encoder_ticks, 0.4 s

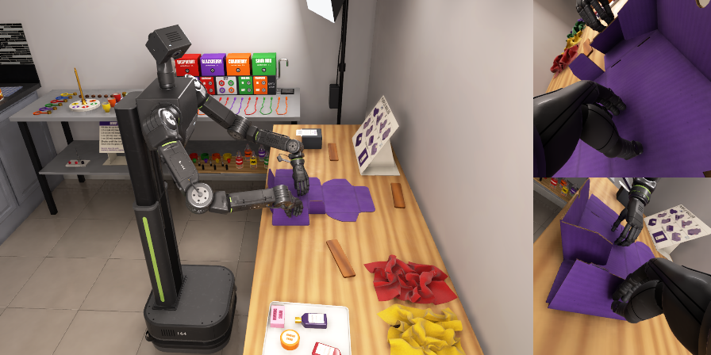R joints 33 38 -40 76 85 -58 -59, 541 -191 53, 5 11 -99, 38 92 12, 3, tips 13 34 103, 18 46 105, 3 54 105, -11 47 102, -24 49 92. L joints 41 12 -40 56 65 -63 -60, 570 55 15, 1 0 -100, -26 96 -1, 51, tips 13 -8 105, 18 -71 106, 3 -71 105, -10 -71 102, -23 -73 92. Torso joints 856. Base. Camera 567 -1558 1037, -7 86 -51, 100 7 -3
2427,2480,1592,2916,3016,1384,1378,3,13,34,103,18,46,105,3,54,105,-11,47,102,-24,49,92,2512,2186,1590,2685,2784,1332,1366,51,13,-8,105,18,-71,106,3,-71,105,-10,-71,102,-23,-73,92,856,0,0,2048

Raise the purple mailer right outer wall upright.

2430,2477,1591,2911,3016,1382,1376,0,14,43,100,17,40,103,3,51,105,-11,46,102,-23,46,92,2512,2180,1589,2664,2785,1337,1354,52,13,-7,105,18,-70,106,2,-73,106,-10,-71,102,-23,-73,92,856,0,0,2048
